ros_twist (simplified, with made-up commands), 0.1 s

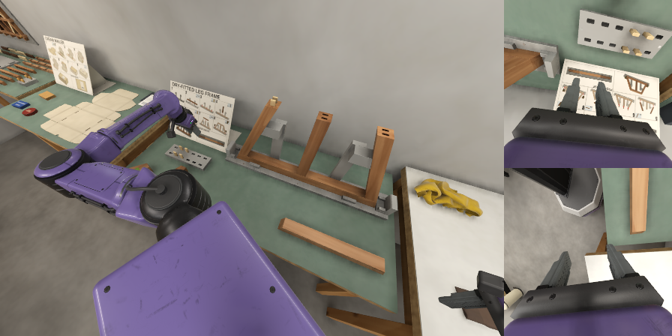R 390 -245 282, -26 5 -97, 86 47 -20, 68. L 253 700 206, 32 16 -93, -46 89 0, 32. Base. Head 52 54. Camera 95 58 743, 36 46 -81, 79 -62 0

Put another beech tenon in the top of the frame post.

right_twist: {linear: {x: 0.000, y: 0.000, z: 0.000}, angular: {x: 0.00, y: 0.00, z: 0.00}}
right_gripper: {position: 0.068}
left_twist: {linear: {x: -0.161, y: 0.151, z: -0.152}, angular: {x: -0.06, y: 0.03, z: 0.01}}
left_gripper: {position: 0.032}
cmd_vel: {linear: {x: 0.000, y: 0.000}, angular: {z: 0.00}}
head: {pan: 0.00, tilt: 0.00}
